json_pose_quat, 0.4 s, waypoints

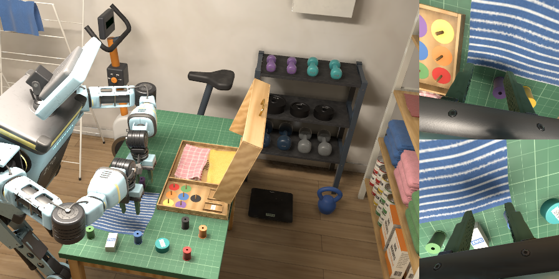R 438 -91 98, 7 1 -100, 100 -1 7, 46. L 436 91 100, 8 1 -100, -100 0 -8, 46. Base. Camera 884 -1229 1280, -11 81 -57, 98 17 4
{"right": {"position": [0.438, -0.091, 0.098], "rotation": [0.019, 0.710, 0.703, 0.029], "gripper": 0.046}, "left": {"position": [0.436, 0.091, 0.100], "rotation": [0.031, -0.706, 0.707, -0.026], "gripper": 0.046}, "base": [0.000, 0.000, 0.000]}

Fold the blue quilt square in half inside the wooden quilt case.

{"right": {"position": [0.377, -0.086, 0.075], "rotation": [0.000, 0.708, 0.706, 0.010]}, "left": {"position": [0.377, 0.095, 0.076], "rotation": [0.011, -0.706, 0.708, -0.007]}}
